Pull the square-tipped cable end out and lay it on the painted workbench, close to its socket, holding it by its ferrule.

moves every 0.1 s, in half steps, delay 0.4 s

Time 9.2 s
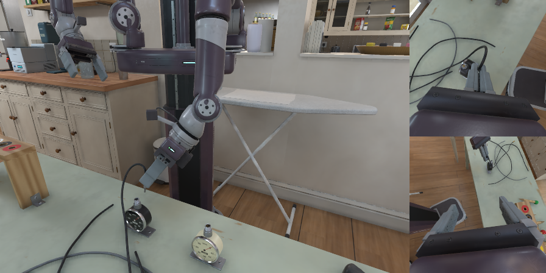C522 R410529440548573451450477416094e396420476 L465581369435575484509528596007e507473403

L506540508472522507500
L506542505472520507500
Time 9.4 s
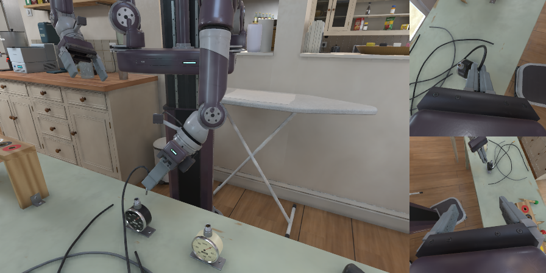C522 R410529440548573451450477416094e396420476 L465584371432571482516538591007e508477404

L504538504476518505500
L503534503480516507500
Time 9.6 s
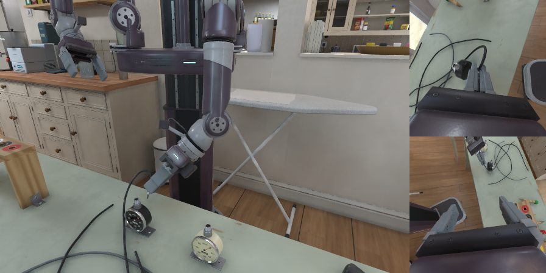C522 R410529440548573451450477416094e396420476 L465588372428567481522547585007e510483405

L504528501489510503500
L503522500494502500500
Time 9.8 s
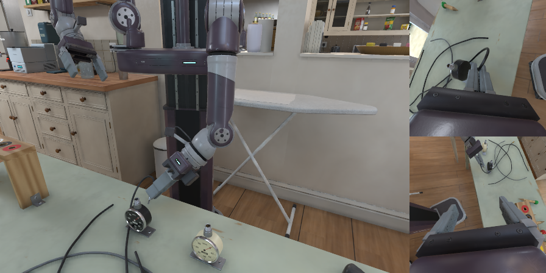C522 R410529440548573451450477416094e396420476 L466593373425563480527556578007e512490405

L501512499
hold
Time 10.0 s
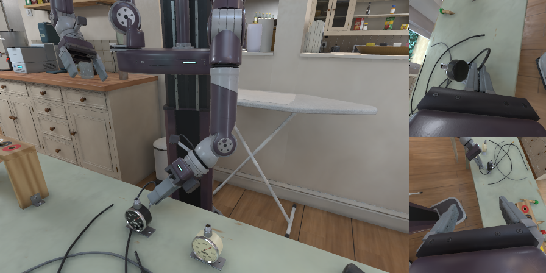C522 R410529440548573451450477416094e396420476 L466597373422560480531563571007e513496406

hold
L500498503
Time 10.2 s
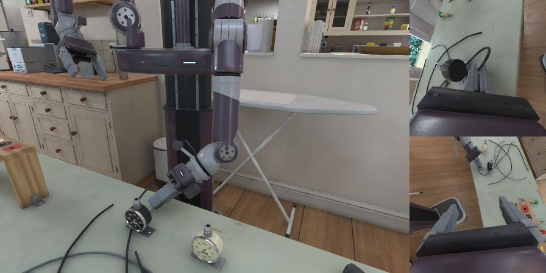C522 R410529440548573451450477416094e396420476 L467600373421558481532566568007e514501406

L500498503500500500510
hold
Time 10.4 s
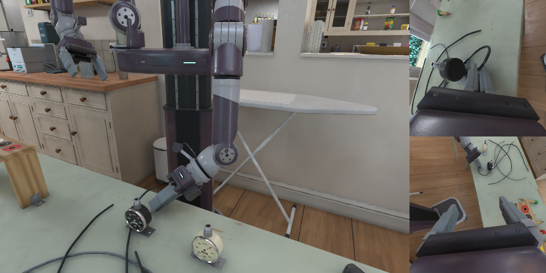C522 R410529440548573451450477416094e396420476 L467601372421558480532566568007e514503407

hold
hold
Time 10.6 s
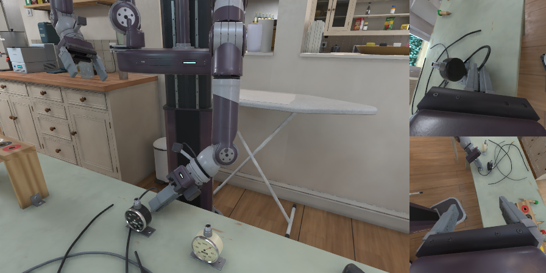C522 R410529440548573451450477416094e396420476 L466601373421559480532566568007e514503407

L503498500
L511498497
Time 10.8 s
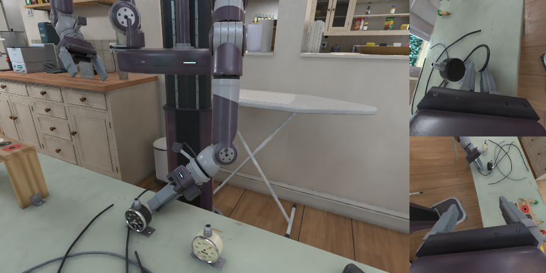C522 R410529440548573451450477416094e396420476 L466601373421559480532566568017e514503407

L525496490499500501509
L543492483
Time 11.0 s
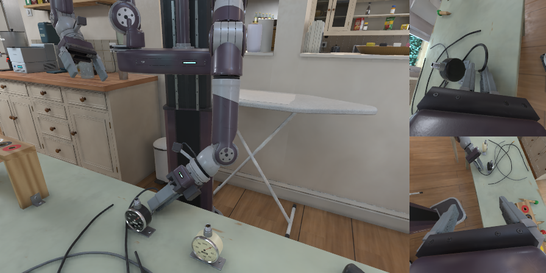C522 R410529440548573451450477416094e396420476 L466601373421559480532566568017e514503407

L557488473500500500521
L567482469507494498500
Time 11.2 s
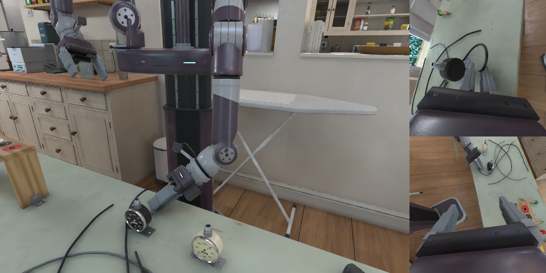C522 R410529440548573451450477416094e396420476 L467601372421559480532566568017e514503407

L572474468513486495531
L561446472520480493500
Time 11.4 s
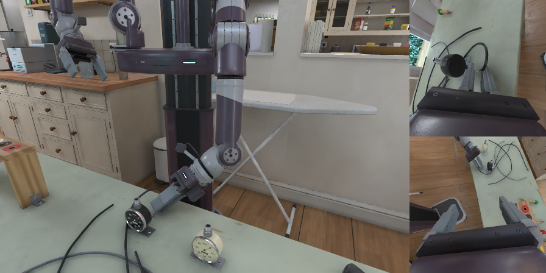C522 R410529440548573451450477416094e396420476 L470601371421558480532567567025e516503406

L546426480525478493525
L531416487527476495500
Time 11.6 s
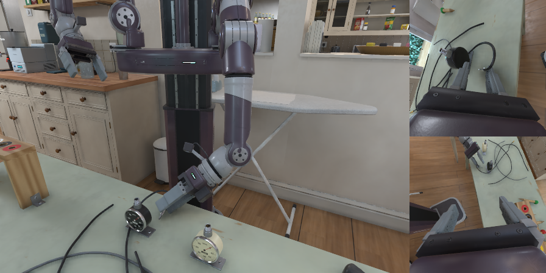C522 R410529441548573451450477416094e396420476 L476599368421558480531566568040e520503405

L517418494527476495500
L508436497521480495500
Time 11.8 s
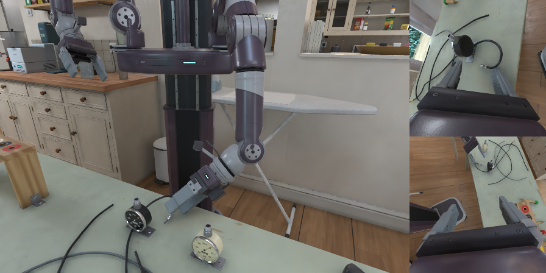C522 R410529440548573451450477416094e396420476 L483596365423561479528561574070e525500404

L504458498514488497500
L503478500508494500500
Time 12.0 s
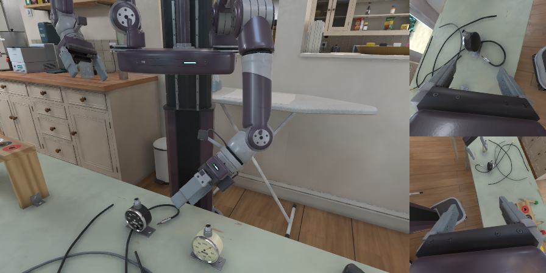C522 R410529440548573451450477416094e396420476 L488588363427564478523553581094e527490403

hold
L499496501
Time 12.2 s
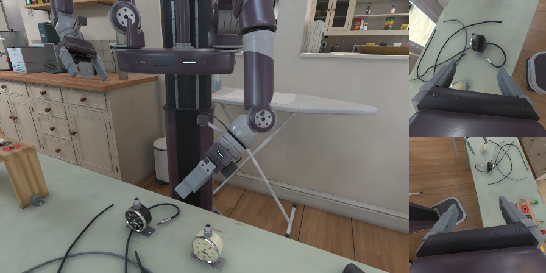C522 R410529441548573451450477416094e396420476 L489579362430568477516545588094e528480403

hold
hold
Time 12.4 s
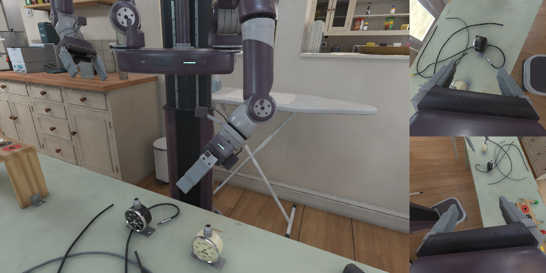C522 R410529440548573451450477416094e396420476 L490576362432570478513541590094e527474403

hold
hold
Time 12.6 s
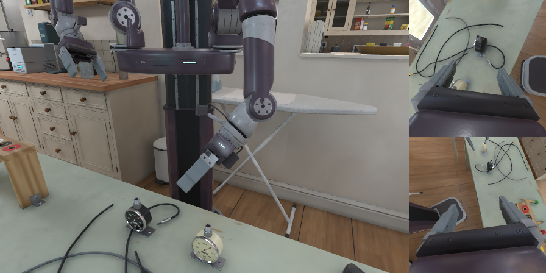C522 R410529440548573451450477416094e396420476 L490576362432570478513541591094e527473403

hold
hold
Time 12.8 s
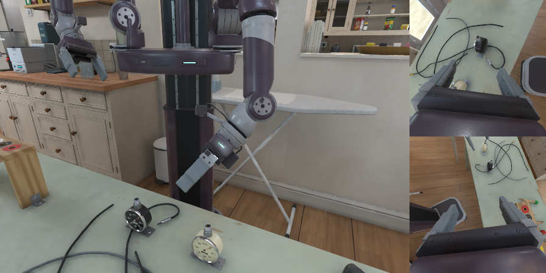C522 R410529440548573451450477416094e396420476 L490576362432570478513541590094e527473403

hold
hold
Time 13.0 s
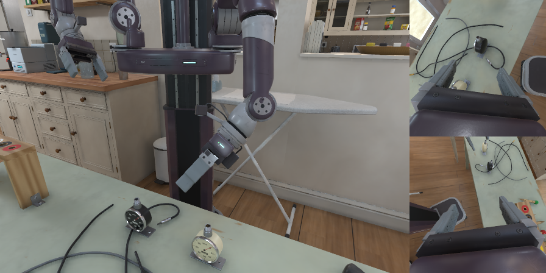C522 R410529440548573451450477416094e396420476 L490576362432570478513541590094e527473403

hold
hold
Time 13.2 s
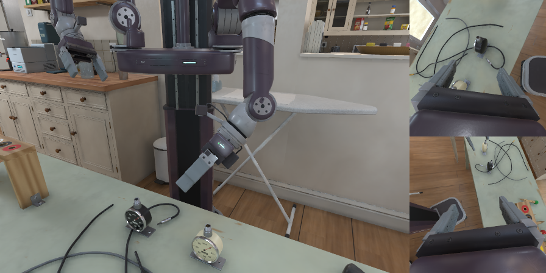C522 R410529440548573451450477416094e396420476 L490576362432570478513541590094e527473403

hold
hold
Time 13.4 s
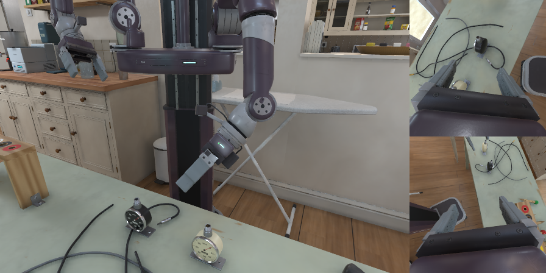C522 R410529440548573451450477416094e396420476 L490576362432570478513541590094e527473403

done
